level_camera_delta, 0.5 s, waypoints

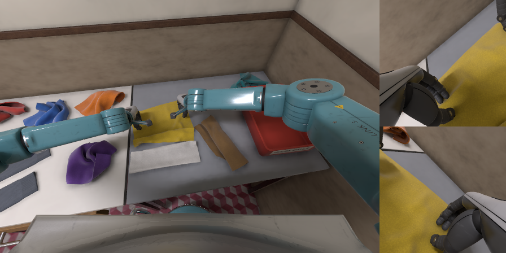R -31 538 422, -5 100 2, -31 -4 95, 20, tips 15 31 124, 21 65 125, 4 66 125. L -224 538 357, 3 100 5, 28 4 -96, 20, tips 16 -31 124, 21 -66 125, 4 -67 125. Base. Head 0 57. Camera 553, 0 84 54, 100 0 0

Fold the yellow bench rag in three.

R500501500500500500497t500500501i500498500m500497500 L500501500500500500487t500491498i500507499m500503499 B500500500
